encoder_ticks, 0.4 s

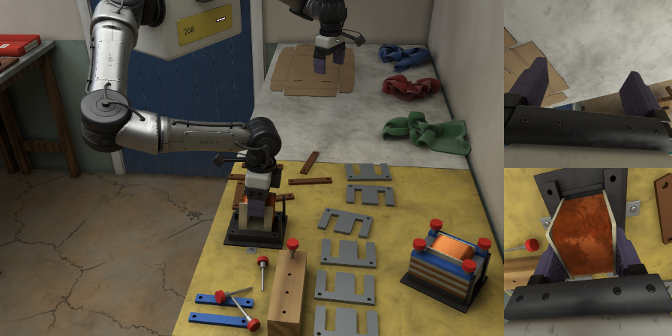R joints 61 46 -83 98 69 -84 20, 493 -253 86, -7 -6 -100, -54 84 -1, 59. L joints -19 62 7 144 63 -103 44, 262 365 179, 0 0 -100, 0 -100 0, 94. Torso joints 405. Base. Camera 1146 -953 793, -58 61 -54, 74 67 -4
2745,2566,1105,3160,2838,1089,2278,59,1832,2756,2131,3684,2770,874,2552,94,405,0,0,2048

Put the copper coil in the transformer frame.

2732,2592,1111,3191,2817,1136,2285,49,1835,2756,2129,3683,2771,874,2551,94,405,0,0,2048
